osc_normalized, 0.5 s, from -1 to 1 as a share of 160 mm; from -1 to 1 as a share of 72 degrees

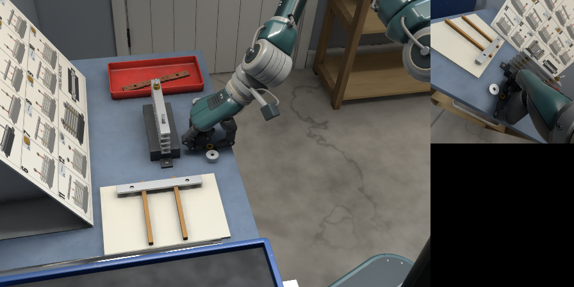R 380 -394 -2, 0 0 -100, 92 -39 0, 14, tips 18 26 106, 17 67 107, 6 44 74, -10 40 66, -21 39 60. Camera 825 211 782, -42 -56 -72, -82 57 5

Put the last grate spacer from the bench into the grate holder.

[0.000, 0.000, 0.000, 0.000, 0.000, 0.000, 0.88, 0.000, 0.016, 0.000, 0.008, -0.034, 0.001, 0.000, 0.000, 0.000, 0.000, 0.000, 0.000, 0.000, 0.000, 0.000]
